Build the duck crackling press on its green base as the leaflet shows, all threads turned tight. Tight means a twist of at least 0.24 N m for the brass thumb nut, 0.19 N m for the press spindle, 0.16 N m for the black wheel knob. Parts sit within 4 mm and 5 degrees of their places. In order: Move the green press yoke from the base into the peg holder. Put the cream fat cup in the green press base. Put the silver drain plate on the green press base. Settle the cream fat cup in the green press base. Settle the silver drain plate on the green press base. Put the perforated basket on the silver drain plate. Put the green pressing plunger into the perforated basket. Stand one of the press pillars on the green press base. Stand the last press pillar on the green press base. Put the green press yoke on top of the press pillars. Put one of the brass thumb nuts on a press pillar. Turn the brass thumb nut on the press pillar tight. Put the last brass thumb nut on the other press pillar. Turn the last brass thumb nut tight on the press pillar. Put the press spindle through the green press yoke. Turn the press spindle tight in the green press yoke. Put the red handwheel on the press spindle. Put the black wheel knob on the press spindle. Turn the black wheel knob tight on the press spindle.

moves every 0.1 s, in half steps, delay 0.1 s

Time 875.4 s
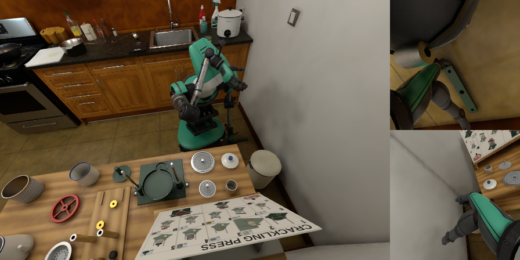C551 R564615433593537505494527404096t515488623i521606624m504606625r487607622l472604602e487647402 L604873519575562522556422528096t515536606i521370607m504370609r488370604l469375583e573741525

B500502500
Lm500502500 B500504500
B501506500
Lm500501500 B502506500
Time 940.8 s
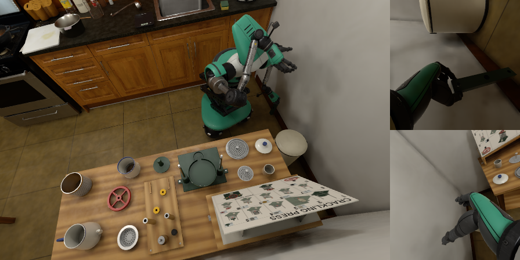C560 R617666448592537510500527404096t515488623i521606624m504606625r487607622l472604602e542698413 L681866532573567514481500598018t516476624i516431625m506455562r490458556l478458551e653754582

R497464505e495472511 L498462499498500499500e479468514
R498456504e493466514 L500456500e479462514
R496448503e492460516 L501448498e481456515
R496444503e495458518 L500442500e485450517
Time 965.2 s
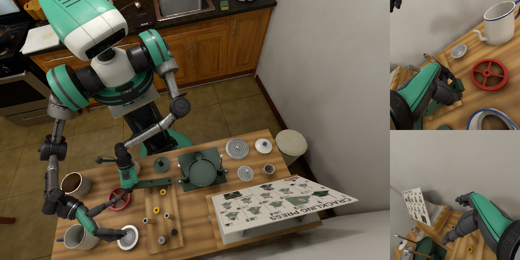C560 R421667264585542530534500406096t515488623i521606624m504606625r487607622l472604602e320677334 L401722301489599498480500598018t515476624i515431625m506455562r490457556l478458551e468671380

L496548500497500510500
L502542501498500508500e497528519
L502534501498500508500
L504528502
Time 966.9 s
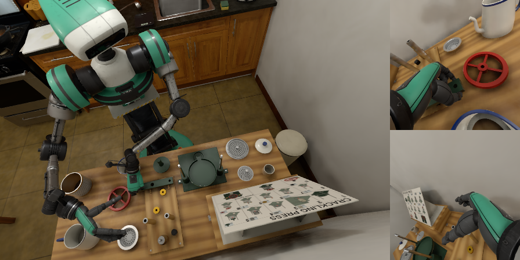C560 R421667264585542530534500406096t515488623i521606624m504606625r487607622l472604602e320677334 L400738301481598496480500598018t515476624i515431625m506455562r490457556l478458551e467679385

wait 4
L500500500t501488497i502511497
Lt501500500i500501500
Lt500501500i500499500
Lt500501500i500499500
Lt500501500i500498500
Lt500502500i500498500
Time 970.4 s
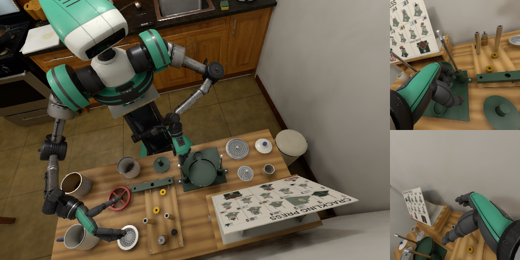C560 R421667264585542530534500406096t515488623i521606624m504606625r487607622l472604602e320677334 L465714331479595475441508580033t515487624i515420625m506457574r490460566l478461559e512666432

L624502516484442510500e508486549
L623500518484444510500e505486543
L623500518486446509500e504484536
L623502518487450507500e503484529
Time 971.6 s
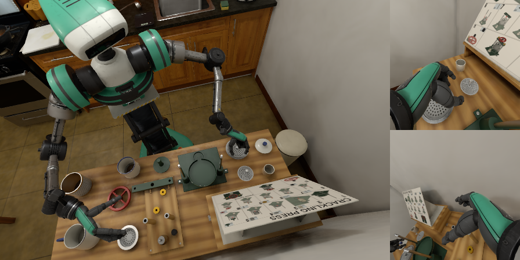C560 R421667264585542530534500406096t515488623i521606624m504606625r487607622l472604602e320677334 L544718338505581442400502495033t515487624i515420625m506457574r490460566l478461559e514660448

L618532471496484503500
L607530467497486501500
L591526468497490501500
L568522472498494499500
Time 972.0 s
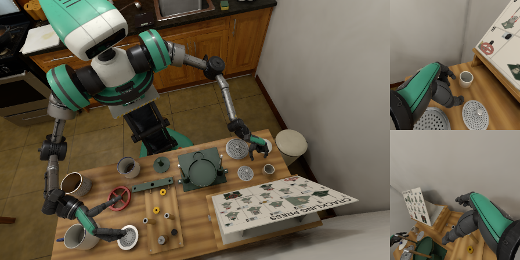C560 R421667264585542530533500406096t515488623i521606624m504606625r487607622l472604602e320677334 L568724332510579440401499483033t515487624i515420625m506457574r490460566l478461559e513665436

L548516477498496499500
L528508485
hold
hold
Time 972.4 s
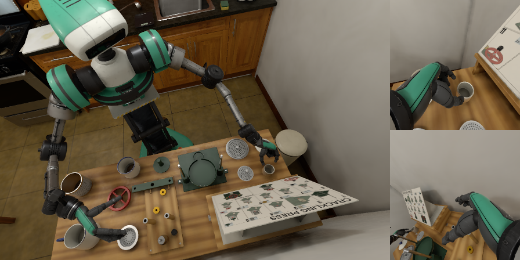C560 R421667264585542530534500406096t515488623i521606624m504606625r487607622l472604602e320677334 L580728328511579439402498480033t515487624i515420625m506457574r490460566l478461559e510667424

hold
hold
L499500497
L500502496
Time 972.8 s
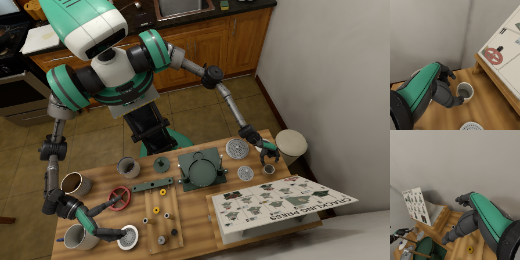C560 R421667264585542530534500406096t515488623i521606624m504606625r487607622l472604602e320677334 L580728328512579439402499480033t515487624i515420625m506457574r490460566l478461559e510668424

hold
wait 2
Li500499500
Lt500503501i501496501m500500505
Lt500510501i503487501m499495523
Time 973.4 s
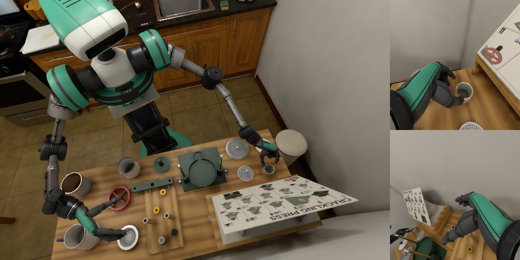C560 R421667264585542530534500406096t515488623i521606624m504606625r487607622l472604602e320677334 L580728327512579439402499480034t515487624i515420625m506457574r490460566l478461559e509668423

Lt500519500i505483501m499472544
Lt500521498i506480498m500448544
Lt500515497i506487497m501445526
Li504493498m501465506
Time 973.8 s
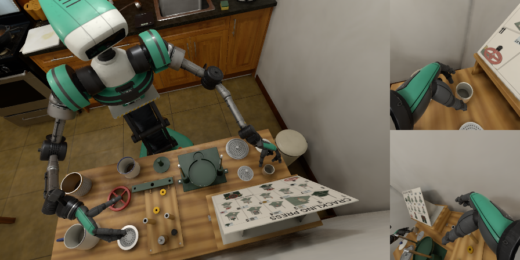C560 R421667264585542530534500406096t515488623i521606624m504606625r487607622l472604602e320677334 L580728327512579439402499480083t515508624i520399625m505420623r490460566l478461559e509668423

Lm501483500
hold
hold
hold
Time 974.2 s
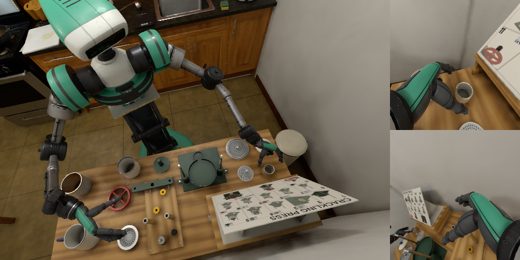C560 R421667264585542530534500406096t515488623i521606624m504606625r487607622l472604602e320677334 L580728327512579439402499480096t515512623i523394624m506394625r490460566l478461559e510668423

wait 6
L497508489t500490502i500508501m500504500
L493520478501498498500t500489502i500514501m500510500
L493530474i500513501m500512500
L496534478t500494500i500505500m500512500
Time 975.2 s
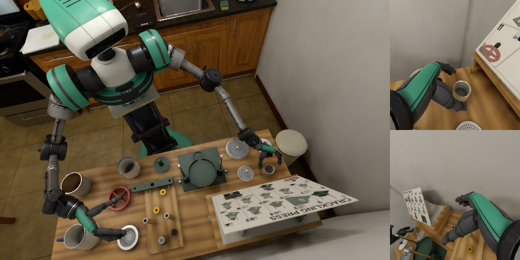C560 R421667264585542530534500406096t515488623i521606624m504606625r487607622l472604602e320677334 L579731324512579440402499479085t515503624i523405625m506400625r490460566l478461559e508669420

L499530484i500503500m500505500
L500520491t500496500m500504500
L502510496t500494501i500504501m500503500
Lt500498500i501500500m500501500
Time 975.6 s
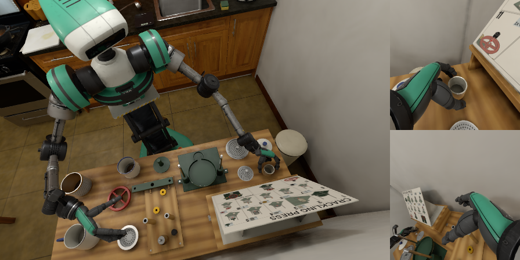C560 R421667264585542530534500406096t515488623i521606624m504606625r487607622l472604602e320677334 L579737321512579440402499479073t515498624i523410625m506409625r490460566l478461559e504670412

Li500499500
hold
Lt500499500i500502500m500503500
Lt500493500i500508500m500509500
Lt500488500i500511500m500512500
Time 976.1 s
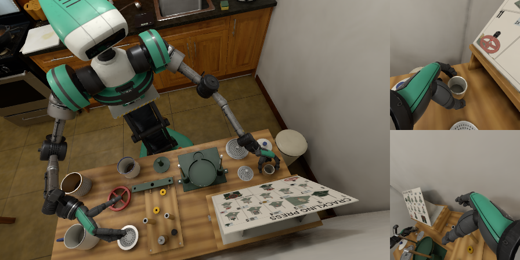C560 R421667264585542530534500406096t515488623i521606624m504606625r487607622l472604602e320677334 L579737321513579440402500479071t515496624i523410626m506410625r490460566l478461559e503671411

Lt500489500i500511500m500512500
Lt500490500i500511500m500511500
Lt500503500i500505500m500501500
Lt500498499i500501499m500502499
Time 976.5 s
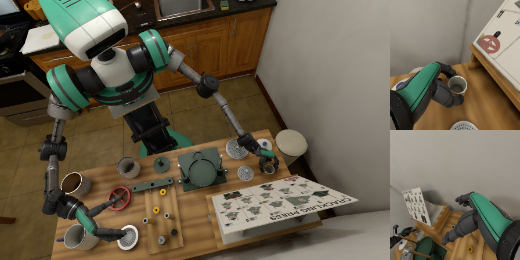C560 R421667264585542530534500406096t515488623i521606624m504606625r487607622l472604602e320677334 L579737321513579440402500479049t515486625i524423626m506423626r490460566l478461559e503671411

Lt501488498i499503499m500504498r500499498l500500498
Lt501479497i499506499m500508498r500500497l501500497
Lt502479497i499508499m500509498r500500497
Lt501479497i499511499m500511498r500500497l501499497
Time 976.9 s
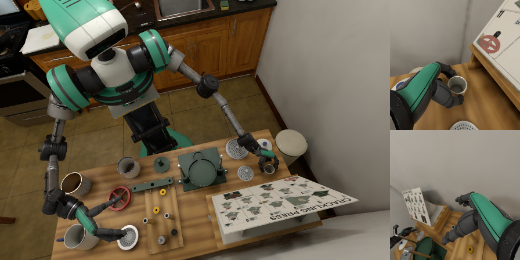C560 R421667264585542530534500406096t515488623i521606624m504606625r487607622l472604602e320677334 L579737321513579440402500479047t515485624i523423625m506423625r490460564l479461557e503671411

Lm500512497r500500497
Lr500500497l501499498
Lr500500497l500500498
hold
Lr500499497l500500498
hold
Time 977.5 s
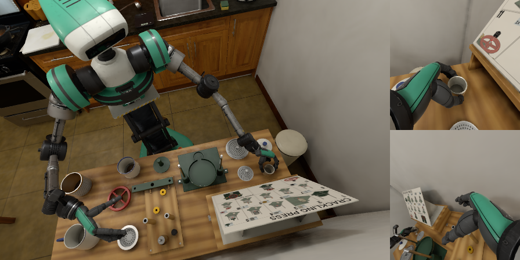C560 R421667264585542530534500406096t515488623i521606624m504606625r487607622l472604602e320677334 L579737321513579440402500479047t515485624i523424626m507424625r490460559l479460553e503671411

hold
L499498502r499499499l500499499
hold
hold
Lt502479496r500499499l500499499
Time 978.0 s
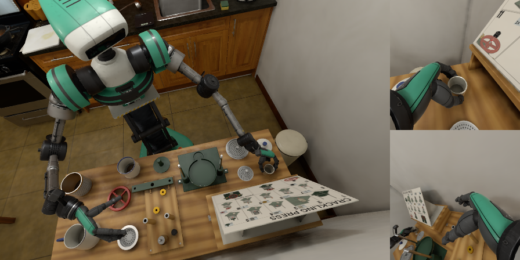C560 R421667264585542530534500406096t515488623i521606624m504606625r487607622l472604602e320677334 L579737322513579440402500479047t515485624i523424626m507424625r490458557l478459551e504671412

hold
L500484500
L496458503e522482527
L485440517e536478561
L462434539
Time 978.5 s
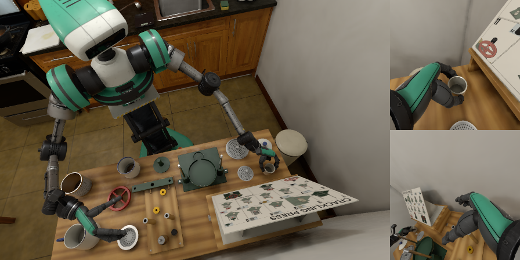C560 R421667264585542530534500406096t515488623i521606624m504606625r487607622l472604602e320677334 L579731322513579440402500479047t515485624i523424626m507424625r490458556l478458551e506669414

L443438558
L430432565
L423432566
L419432566
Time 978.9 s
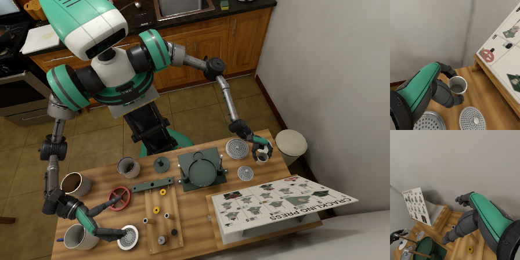C560 R421667264585542530534500406096t515488623i521606624m504606625r487607622l472604602e320677334 L567718334514579440402500478046t515485624i523424626m507424625r490458556l478458551e513664435

L422436564e513446581
L431446557
L442456547
L459468533
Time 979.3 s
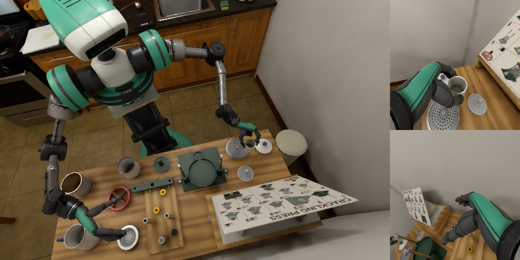C560 R421667264585542530534500406096t515488623i521606624m504606625r487607622l472604602e320677334 L552706346514579440402500478046t515485624i523424626m507424625r490458556l478458551e516655452

L473478522
L486490511
hold
hold
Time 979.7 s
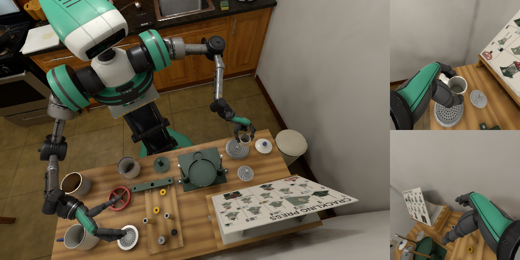C560 R421667264585542530534500406096t515488623i521606624m504606625r487607622l472604602e320677334 L547702350513579440402500479046t515485624i523424626m507424625r490458556l478458551e516650458

hold
L500498500 B500499500
B498494500
B495484500
B492474501
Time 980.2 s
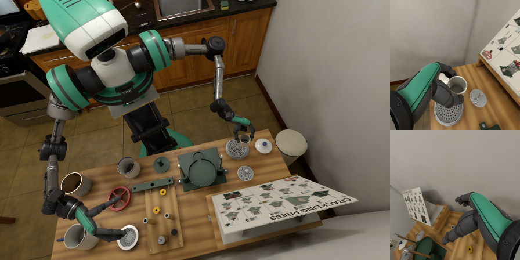C560 R420667264585543530534500406096t515488623i521606624m504606625r487607622l472604602e319677334 L546702350513579440402499479046t515485624i523424626m507424625r490458556l478458551e515650457

B490466501
B488459501
B487454502
B486452502
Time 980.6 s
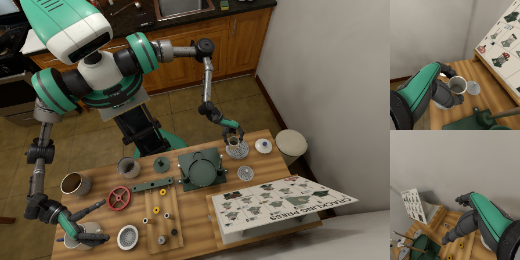C560 R405667260585542531534500406096t515488623i521606624m504606625r487607622l472604602e306677330 L530702347513579440402500479046t515485624i523424626m507424625r490458556l478458551e501650455

B486452502
B486454501
B487458501
B489465501
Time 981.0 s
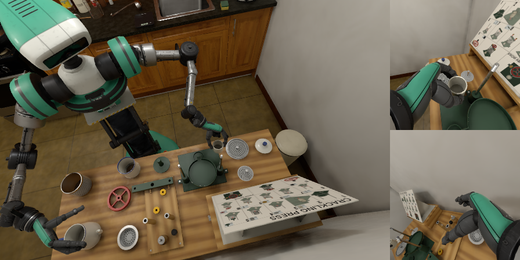C560 R385667256585542531534500406096t515488623i521606624m504606625r487607622l472604602e286677325 L511702342513579440402500478046t515485624i523424626m507424625r490458556l478458551e481650450

B492473501
B495482501
hold
hold
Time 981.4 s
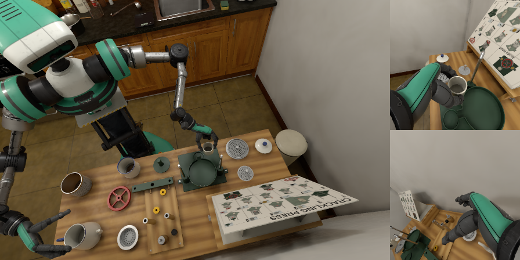C560 R375667253585542531535500406096t515488623i521606624m504606625r487607622l472604602e275677322 L500701341514579440403500478046t515485624i523424626m507424625r490458556l478458551e469650448

hold
hold
hold
hold
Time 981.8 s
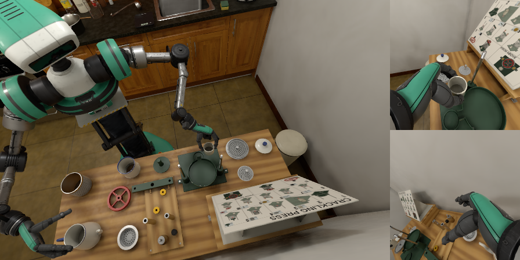C560 R376667254585542531535500406096t515488623i521606624m504606625r487607622l472604602e274677322 L501702341513579440402500478046t515485624i523424626m507424625r490458556l478458551e469650448

hold
hold
hold
L489508517500514500500
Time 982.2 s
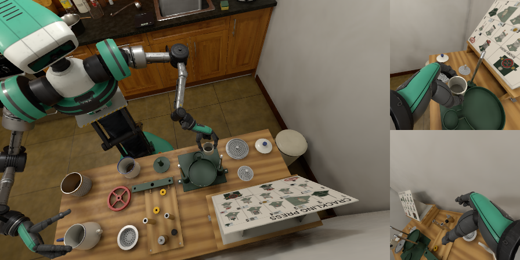C560 R376667254585542531535500406096t515488623i521606624m504606625r487607622l472604602e274677322 L501702341514579440402500478046t515485624i523424626m507424625r490458556l478458551e469650448

L474520534500528500500
L462540552500542500500
L456556559500552500500
L457570550499552502500
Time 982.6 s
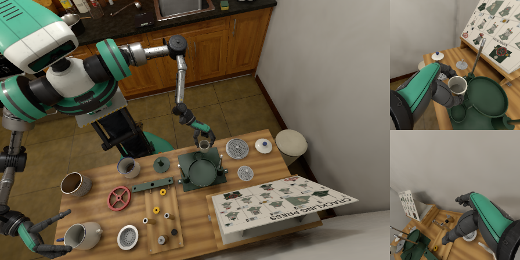C560 R376667254585542531535500406096t515488623i521606624m504606625r487607622l472604602e274677322 L495708348500579439400500500046t515485624i523424626m507424625r490458556l478458551e467643456

L457580532499546502500
L464578509499532502500
L471568492500520500500
L482550486500512500500
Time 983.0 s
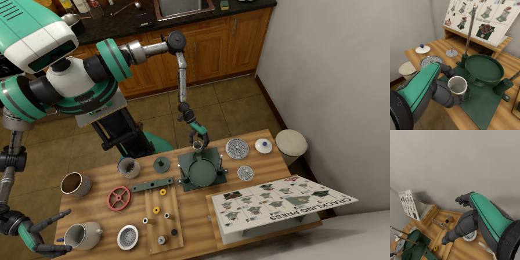C560 R376667254585542531535500406096t515488623i521606624m504606625r487607622l472604602e274677322 L487723353483579441404500528046t515485624i523424626m507424625r490458556l478458551e466640460

L488534489
L496516495500502500500
hold
hold
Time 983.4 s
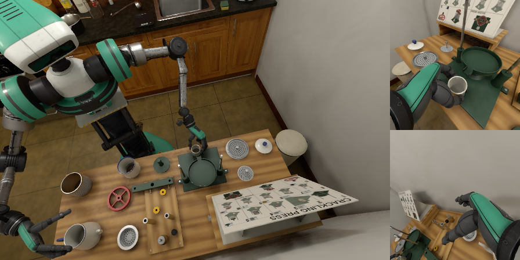C560 R376667254585542531535500406096t515488623i521606624m504606625r487607622l472604602e274677322 L484730351480579442405500532046t515485624i523424626m507424625r490458556l478458551e466646458

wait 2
L503500495
L505502489502500501500
L510506485
L512508481502500501500
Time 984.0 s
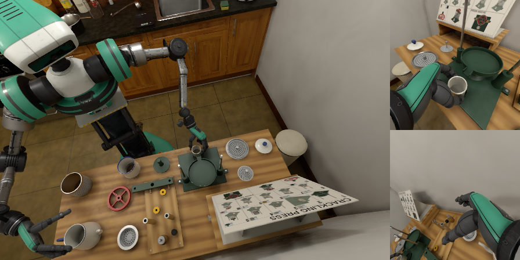C560 R376667254585542531535500406096t515488623i521606624m504606625r487607622l472604602e274677322 L485730350480579442405499532046t515485624i523424626m507424625r490458556l478458551e466647457

L508510480
L506510480
L504514488t501479496i500510498m499511497r500499500
L500514496
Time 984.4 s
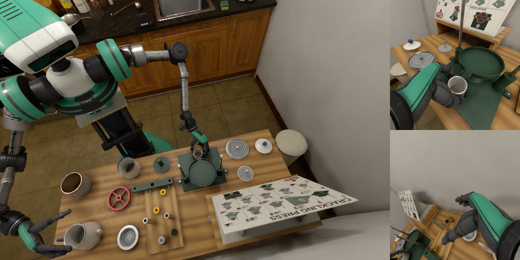C560 R376667254585542531535500406096t515488623i521606624m504606625r487607622l472604602e274677322 L487733346479579443405499532046t515485624i523424626m507424625r490458556l478458551e467651454

L500512500
L500508500
hold
hold
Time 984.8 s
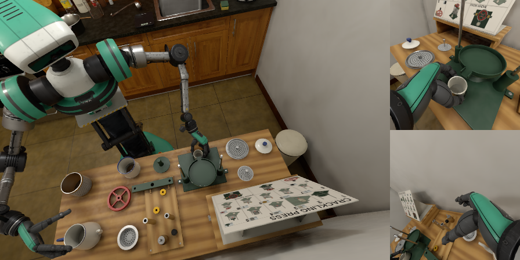C560 R376667254585542531535500406096t515488623i521606624m504606625r487607622l472604602e274677322 L487735345480579442405499532046t515485624i524424625m506424625r490457556l478458551e466653453

hold
L500500500t501484498i499507499m500508499
L501496503t500495500i500502500m500503500
L502488505t500501500i500499500m500499500
L503476508t500501500i500499500
L507456517t500501500i500498500m500498500
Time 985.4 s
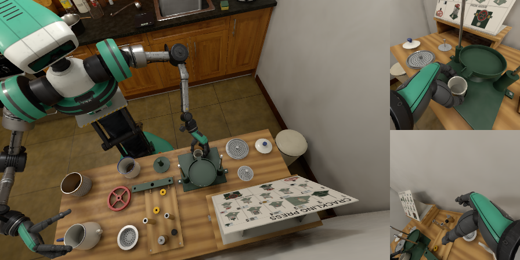C560 R376667254585542531535500406096t515488623i521606624m504606625r487607622l472604602e274677322 L487734346480579443405499532049t514487625i524423625m506423626r490457556l478458551e466652453

L513440527t500502500i500498500m500498500
L531448527503496499500t501505500i500494500m500494500r500501501l500501501
L553466523510492498500t501508500i500490500m500490500r500500503
L585482519515488497500t500506500r500502506l501502505
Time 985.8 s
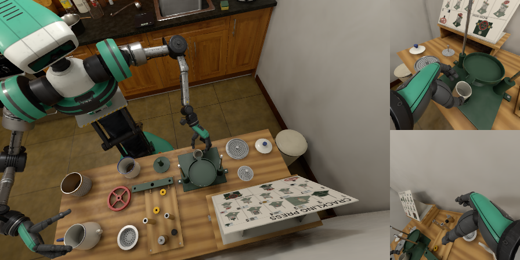C560 R376667254585542531535500406096t515488623i521606624m504606625r487607622l472604602e274677322 L490724350481580443405499531055t515489624i524420625m506420626r490457556l478458551e466643458

L610488518518486496500t500503500i499495500r500501503l501501504
L619502518521484495500r500503504l501502504
L621514517521482495500r500502504l500501504
L618528516521484495500l500500504
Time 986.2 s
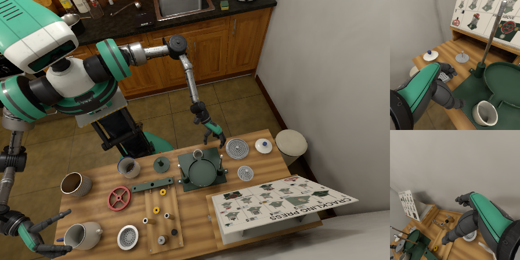C560 R376667254585542531535500406096t515488623i521606624m504606625r487607622l472604602e274677322 L511722355488587451402499521069t515495625i524412626m506412626r490459561l479461555e467644456

L616536515519484494500e510542440
L602536512516486495500r500499501
L585530510512490495500r500499501
L561524509508494497500
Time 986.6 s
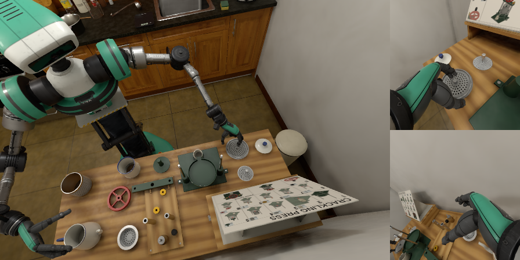C560 R376667254585542531535500406096t515488623i521606624m504606625r487607622l472604602e274677322 L535729358495592462401499511069t515495625i524412626m506411626r490460565l478461559e469653445

L544516507504496497500
L522508505
L508502502502498496500
hold
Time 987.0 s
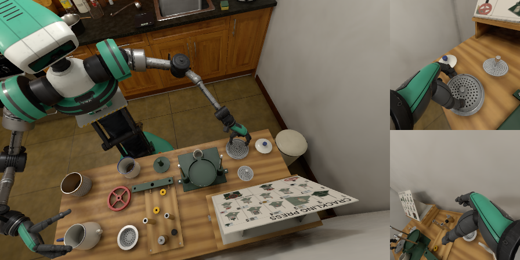C560 R376667254585542531535500406096t515488623i521606624m504606625r487607622l472604602e274677322 L545733359497594465400499508069t515495625i524412626m506411626r490460566l479461559e469657437

hold
L500498500500500500500
Lt500501500i499497500m500506498
Lt500507500i497492500m499522490
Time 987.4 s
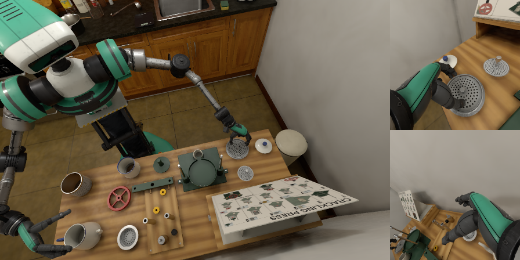C560 R376667254585542531535500406096t515488623i521606624m504606625r487607622l472604602e274677322 L545733359498594466400500507069t515495625i524412626m506412626r490460566l479461559e469657437

Lt500513499i494486499m499537472
Lt500515498i493486498m500536460
Li497491498m499522463
Li498496499m500508481
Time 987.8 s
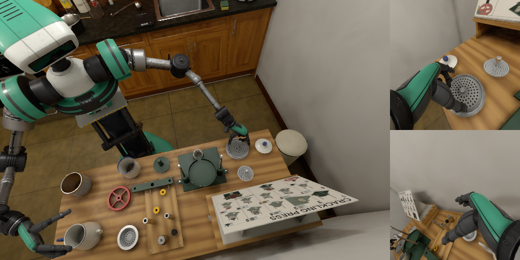C560 R376667254585542531535500406096t515488623i521606624m504606625r487607622l472604602e274677322 L545733359498594466400500507070t515509623i518396624m505453591r490460566l479461559e469657437

Lt500502500i498499500m501502493
Lm501500495
hold
L498502499t500492502i499502501
